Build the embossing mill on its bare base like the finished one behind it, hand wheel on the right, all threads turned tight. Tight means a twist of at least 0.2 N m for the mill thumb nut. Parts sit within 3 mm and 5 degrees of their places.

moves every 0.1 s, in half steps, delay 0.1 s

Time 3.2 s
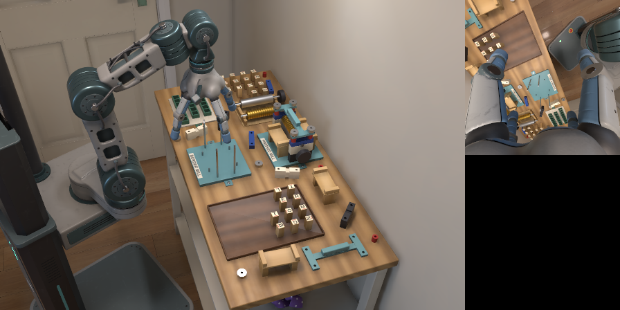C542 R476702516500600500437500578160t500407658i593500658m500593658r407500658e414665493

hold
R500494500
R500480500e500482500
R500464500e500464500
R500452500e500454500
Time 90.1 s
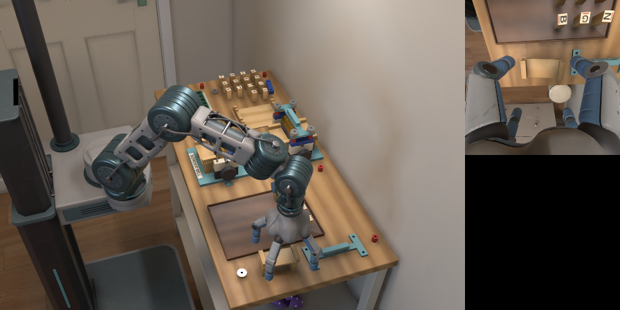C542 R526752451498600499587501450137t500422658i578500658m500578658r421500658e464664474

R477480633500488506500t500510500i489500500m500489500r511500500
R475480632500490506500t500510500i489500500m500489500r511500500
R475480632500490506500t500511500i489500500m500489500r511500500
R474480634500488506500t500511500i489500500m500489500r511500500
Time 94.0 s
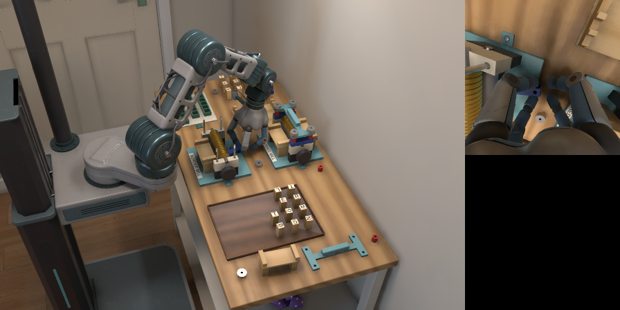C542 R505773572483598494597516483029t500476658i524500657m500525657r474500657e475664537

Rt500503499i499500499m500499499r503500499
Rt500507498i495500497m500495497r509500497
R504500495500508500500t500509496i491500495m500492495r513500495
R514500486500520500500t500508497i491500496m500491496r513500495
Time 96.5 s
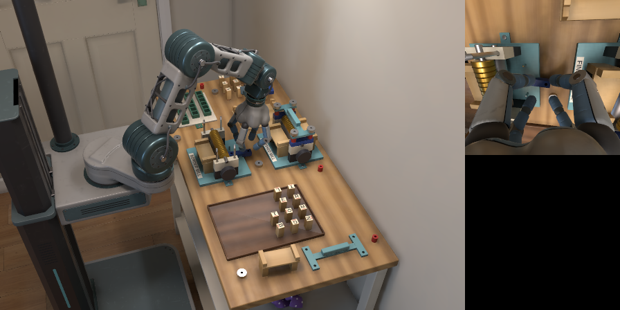C542 R506762564489599499588509453045t500468658i531500657m500532657r469500657e467658526

R481498493499504493500
R490500498
hold
hold
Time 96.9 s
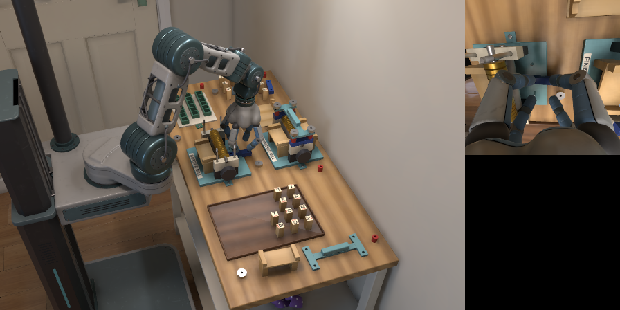C542 R501762562494600498587504450045t500468658i531500657m500532657r469500657e462655524

hold
hold
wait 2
R499514502
R499528502500498500500
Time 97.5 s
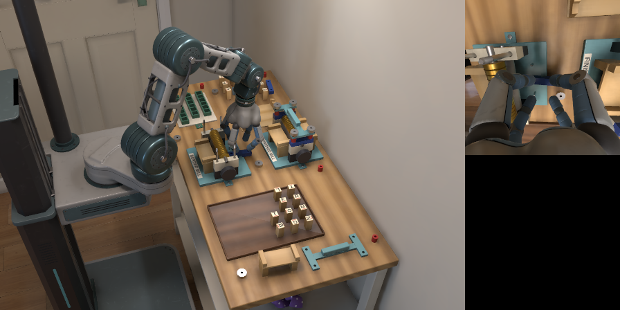C542 R502762563494600498587505450045t500468658i531500657m500532657r469500657e462656524

R499538502
R500536500500500500500t500505500i495500500m500496500r505500500
R498530499
R500522500t500505500i495500500m500496500r505500500
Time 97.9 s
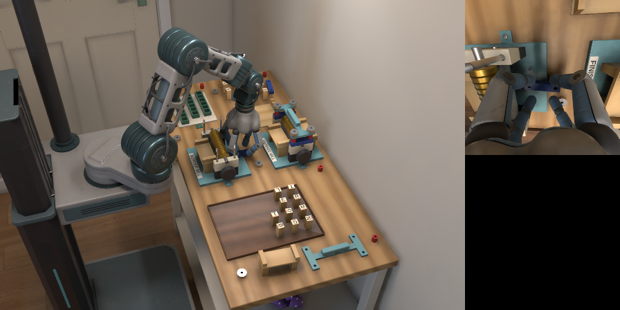C542 R501769563493600498587505451043t500469658i531500657m500531657r470500657e465658527

R500512500t500505500i495500500m500496500r505500500
Rm500496500
Rm500496500
Rt500505497i492500496m500493497r508500496
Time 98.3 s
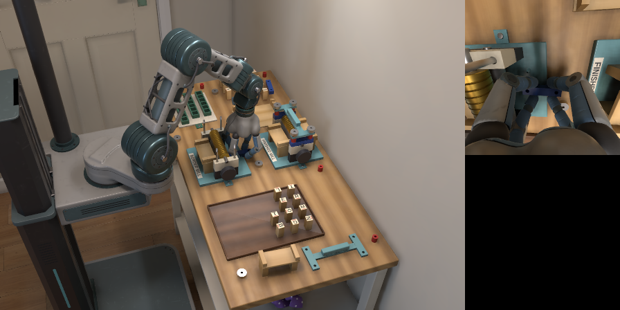C542 R501772563493600498587505451032t500475658i525500658m500526657r475500658e466658528

Rt500510495i485500492m500486493r516500492
R500488500i487500493m500488494r514500493
R500464500i487500494m500488494r514500493
R498432495t500511495i484500492m500485493r518500491
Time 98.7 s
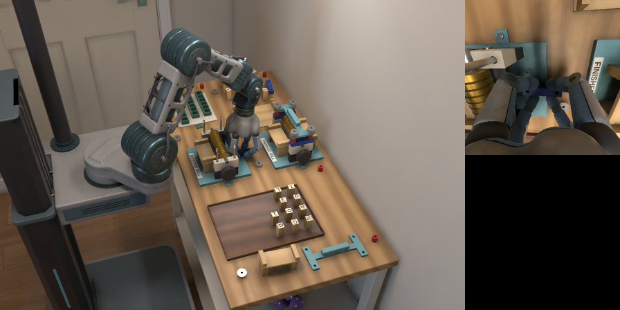C542 R501771563493600498587505451027t500477656i522500656m500523656r477500657e466658527

R494402487500498500500t500512495i482500492m500484492r519500491
R488386476i482500491m500483491r519500490
R483382463499496502500
R476400447499494502500m500484492
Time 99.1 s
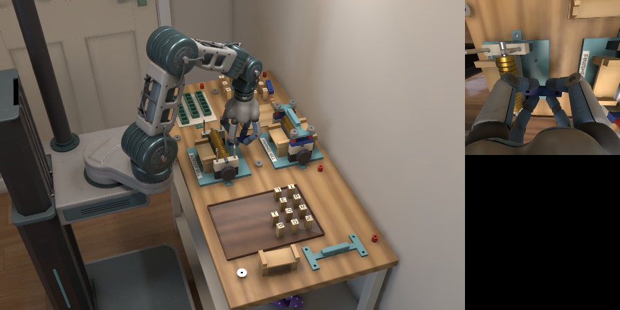C542 R500753560494600498587505451026t500478656i522500656m500523656r478500656e457653519

R468432429499492502500t500511495i483500492r518500491
R464462423499492502500
R468482434497492501500
R477492454i484500492m500485493
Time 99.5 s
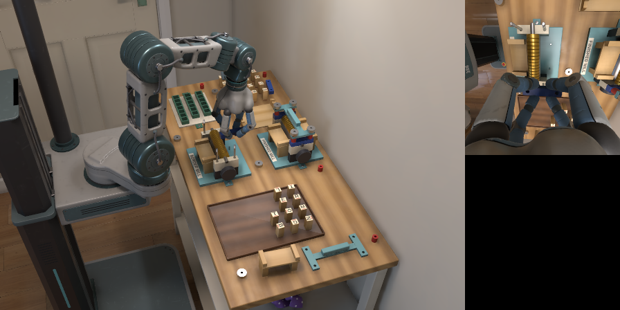C542 R494738547494600498589505456026t500478656i522500656m500523656r478500656e444649506

R487496473
R493496484500498500500
hold
hold
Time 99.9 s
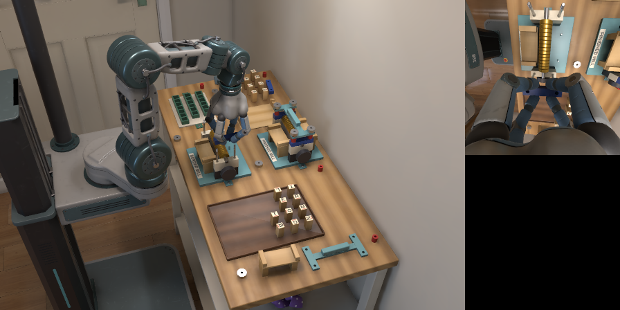C542 R490736540494600498591505458026t500478656i522500656m500523656r478500656e439649501

hold
hold
hold
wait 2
R498520499500502500500
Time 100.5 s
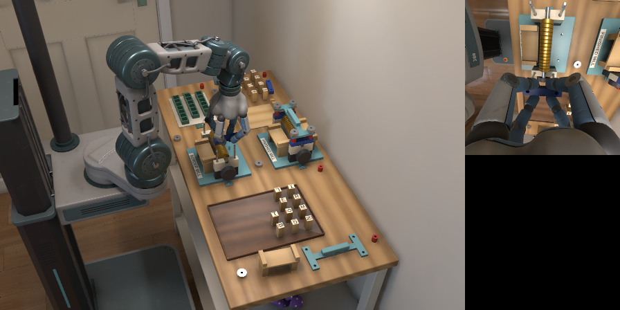C542 R490736540494600498591505458026t500478656i522500656m500523656r478500656e439649501

R497538501500504500500
R497536501501504498500
R497526501
R498528499
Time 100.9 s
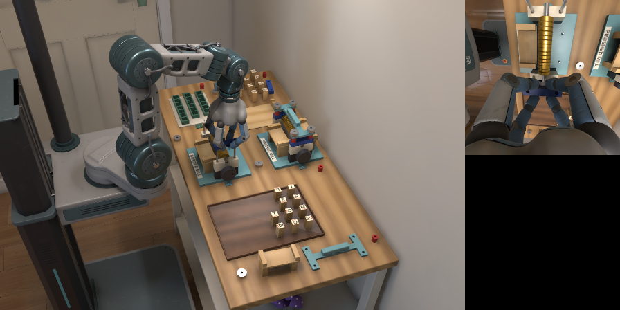C542 R490742540494600498590504456026t500478656i522500656m500523656r478500656e440649502

R500536500t500510495i484499492r517499491
R502548501
R500552500t500508496i488499494m500489495r513499494
R500542500t500503499i496500498m500496498r505500498
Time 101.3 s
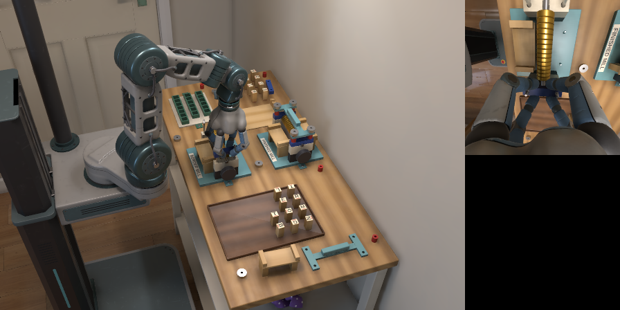C542 R490749540494600498590504456026t500478656i522500656m500523656r478500656e443649504

R500526500t500499500i501500500m500501500r499500500
R498514499t500497500i503500500m500503500r497500500
Rt500495500i504500500m500505500r495500500
Rt500494500i506500500m500508500r493500500
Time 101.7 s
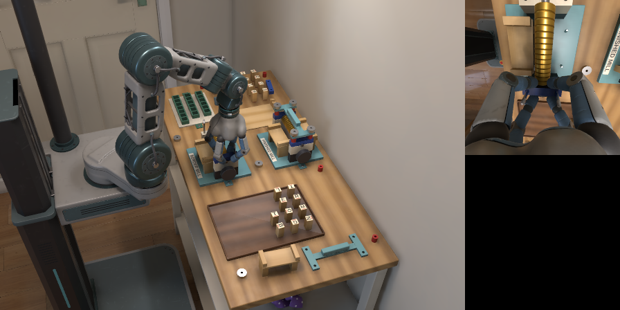C542 R490755540495600498590504456033t500474656i526500656m500526656r475500657e445649506

Rt500494501i507500501m500506501r494500501
R500502500t500494501i507500501m500503501
R500498500t500498501i505500501
R500476500i501500501m500500501
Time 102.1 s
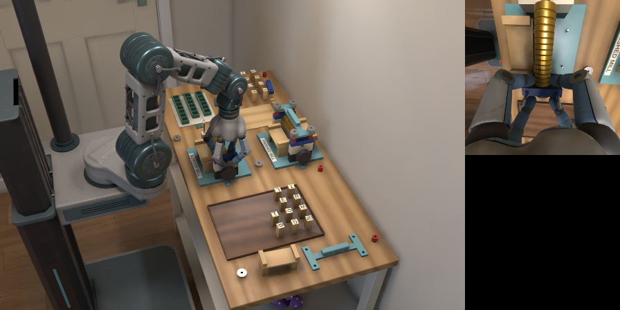C542 R490756540494600498590504456045t500468657i532500657m500532657r469500657e446650506

R501448498t500495500i505500500m500506500r493500500
R506420485t500483500i516500500m500518500r481500500
R513408467t500472500i528500500m500529500r471500500
R527434431500502500500t500466500i535500500m500536500r464500500
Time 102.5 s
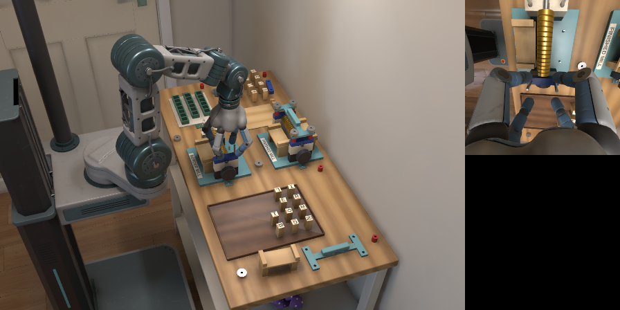C542 R491744538495600498590504456068t500455658i543500658m500543657r457500658e441649503

R541474398500504500500t500465500i538500500m500537500r462500500e487502469
R548506379500506500500t500471499i531500499m500531499r468500499
R548518375499504497500t500483499m500520499
R546522379499504497500i509500499
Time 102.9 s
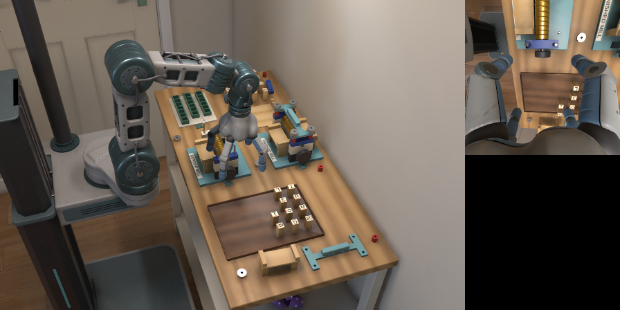C542 R497739521495600499589504454145t500417658i582500658m500581658r418500659e437649497

R548524379499504497500t500498500
R550524376499504497500
R549524377500504496500
R546522379500504496500
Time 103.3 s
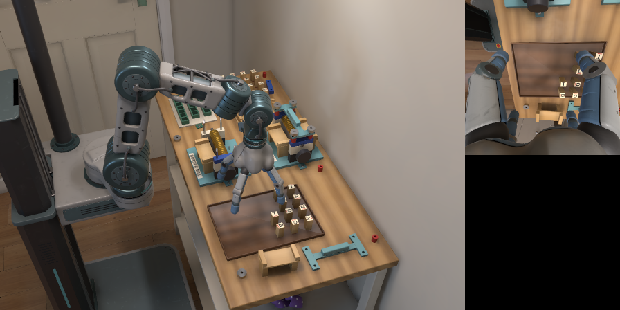C542 R508744492496600499588503452160t500409657i591500657m500591657r410500657e443650492

R549522377500504496500
R549524377499504497500e549530453
R549524377499506497500
R548522379
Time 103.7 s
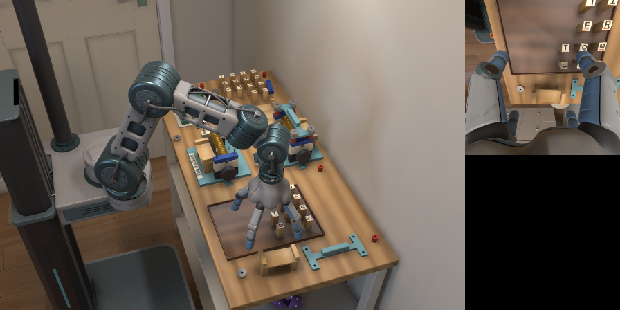C542 R517748467497600500586502450160t500409657i591500657m500591657r410500657e452655484

R548522386500504496500
R540520404
R530514424497504497500
R523508449
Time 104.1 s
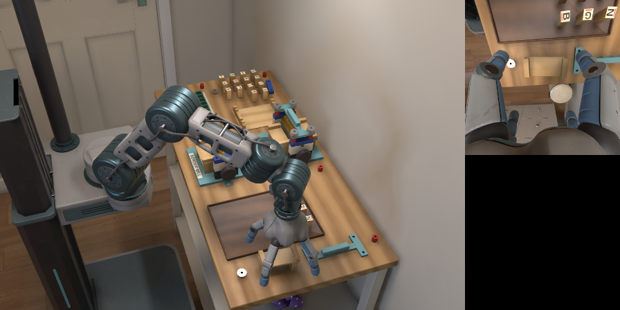C542 R524752447499600501585502448160t500409657i591500657m500591657r410500657e463663473

R515506467
R509504484
hold
hold
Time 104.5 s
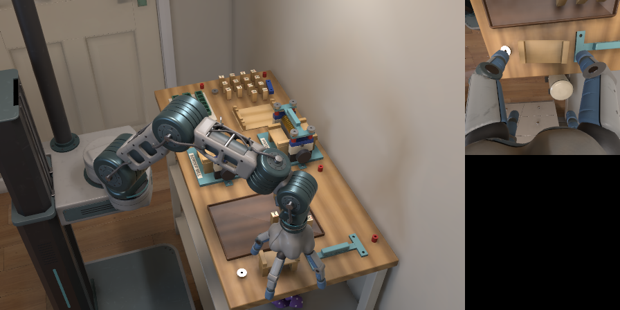C542 R528754438500600500585500447160t500409657i591500657m500591657r410500657e466667470

hold
hold
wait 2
R500518500
R502536501
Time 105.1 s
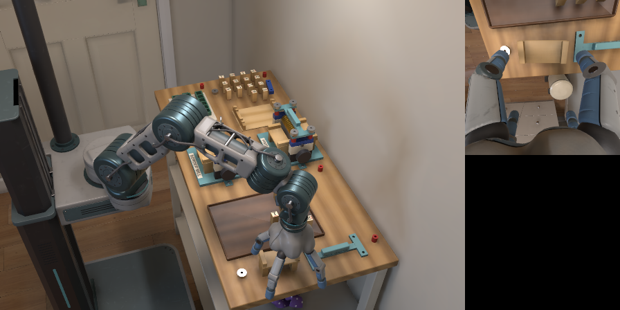C542 R528754439500600500585500447160t500409657i591500657m500591657r410500657e466667470

R501544503
R499538502t500506500i494500500m500493500r506500500
R499526502t500512500i488500500m500487500r512500500
R500518500t500512500i488500500m500488500r512500500
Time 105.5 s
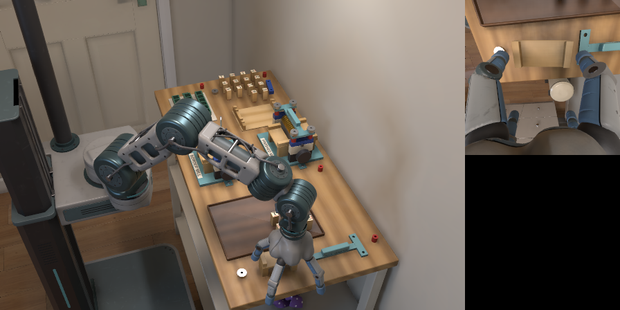C542 R528761439500600500584500447159t500411658i589500658m500589657r411500657e468669469

Rt500510500i490500500m500490500r510500500
Rt500500501i497500502m500499501r501500501
Rt500503502i492500503m500496502r504500502
Rt500506503i487500504m500492503r508500503
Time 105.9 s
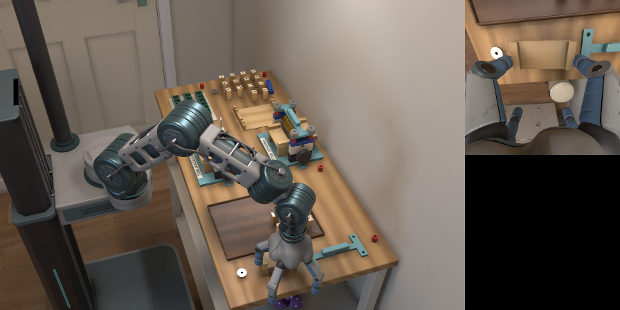C542 R528763439500600500585500447138t500419657i583500657m500577658r423500658e469670469

Rt500508502
R499488504t500510501i487500502m500492501r508500501
R499462508500498500500e483488504
R496436533500488500500
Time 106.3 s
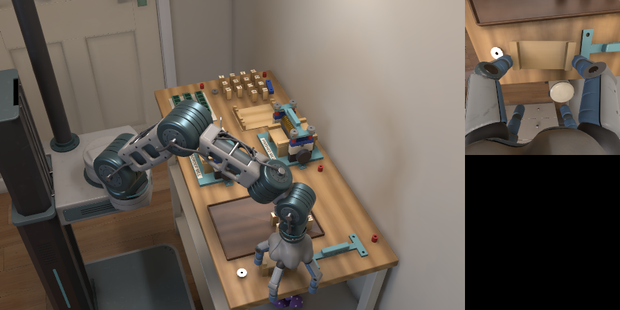C542 R528763439500600500584500446130t500420658i581500659m500569660r431500661e469669469

R488422566500476500500t500508501i486500502
R486426600500464500500
R482438620500456500500
R480452626502452501500
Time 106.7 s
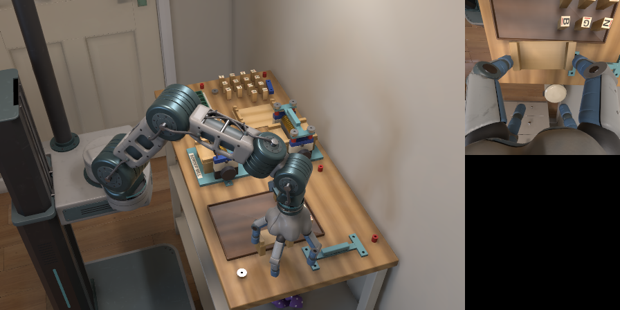C542 R527750448500600499590499457127t500420658i581500658m500567660r433500660e462662476

R480460630502450501500
R480462630501450503500
R480462632501450503500
R480462630501452503500e474488537
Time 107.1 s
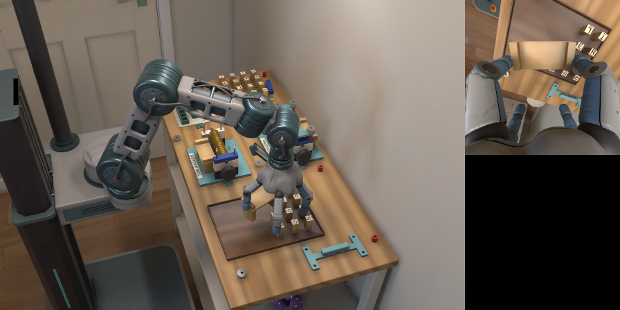C542 R523740478501600499600499494127t500420658i581500658m500566660r433500660e454654487

R480462630502452501500
R480462630502452501500
R480462630502452501500
R482468631501450503500
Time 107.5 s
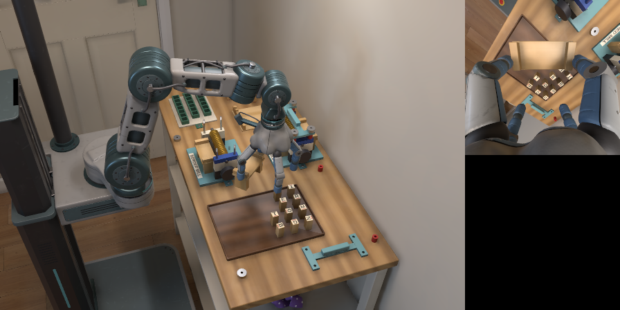C542 R519732505501600500596499529127t500420658i581500658m500566660r433500660e449652495

R480476632499450502500
R481484634500450500500
R481490634502450501500
R480494632502450501500
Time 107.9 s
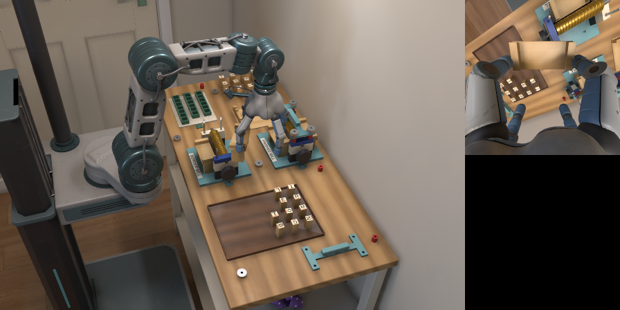C542 R515726532500600499579500561127t500420658i581500658m500566660r433500660e450651504

R480500632502450501500
R482526616500458500500
R488566579500472500500
R494586543502484501500e524518527
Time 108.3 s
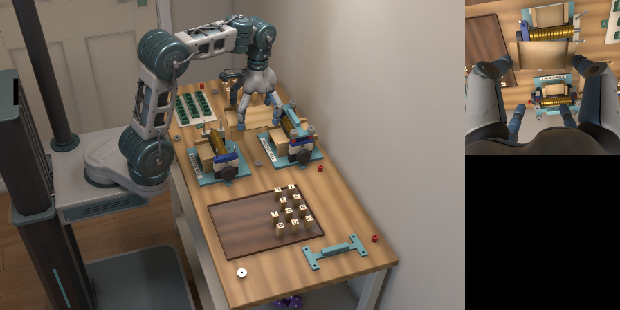C542 R512727559500600499554500584127t500420658i581500658m500566660r433500660e455652515

R496578520502490501500e519518516
R499556508
R500536504
R500520500
